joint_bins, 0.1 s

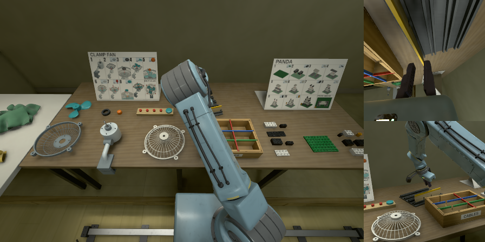R joints -39 50 -43 92 0 47 63, 645 54 107, 20 -36 -91, 95 28 9, 19. Torso joints 510. Camera 17 186 674, 65 1 -76, 2 -100 0

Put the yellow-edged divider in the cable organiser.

128 129 129 129 129 126 129 67 128
